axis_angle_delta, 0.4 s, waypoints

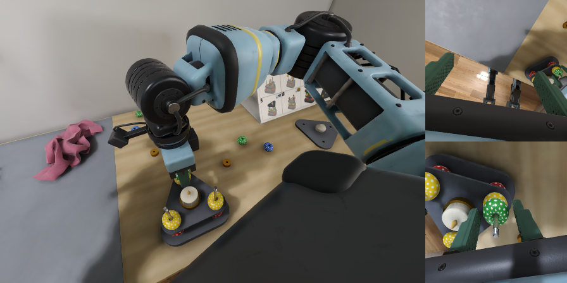R 407 -113 103, 0 0 -100, 97 -25 0, 45. L 515 185 388, 0 0 -100, 0 -100 0, 110. Base. Head -38 48. Camera 205 -48 431, 53 -41 -75, -61 -79 0

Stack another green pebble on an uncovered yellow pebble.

right position: -0.5 -3.2 1.5; rotation: -0.48 0.86 -0.19 0.1
left position: 0.0 0.0 0.0; rotation: 0.63 0.77 -0.11 0.1
base: 0.0 0.0 0.0
